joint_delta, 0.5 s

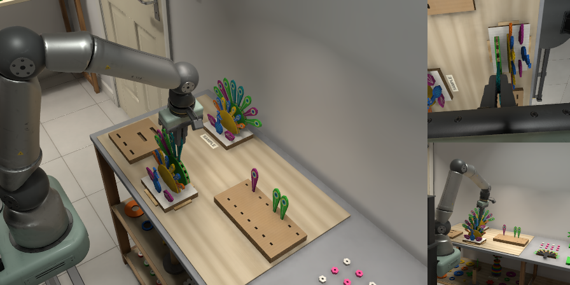R joints 52 11 42 113 2 61 -101, 447 -69 210, 0 16 -99, -100 1 0, 5. Torso joints 463. Camera 12 -855 971, 43 62 -65, 82 -58 0

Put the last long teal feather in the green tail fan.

R513515522513486478514501
